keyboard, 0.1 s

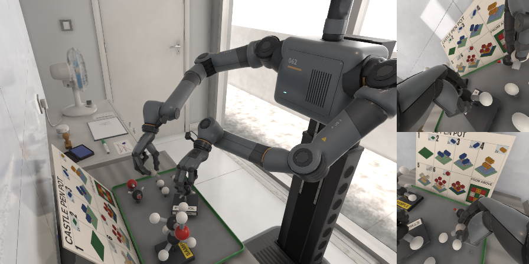R -161 570 773, 40 87 -29, -83 20 -52, 17, tips 16 30 123, 25 62 124, 6 65 125, -14 43 57. L -34 577 687, -8 95 -29, 52 29 81, 32, tips 16 -21 124, 25 -69 125, 6 -70 125, -13 -42 57. Base. Camera 1481, 1 47 88, 100 -2 0

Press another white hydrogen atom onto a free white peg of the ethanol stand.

R> x15 L> r2 s1 e4 x15
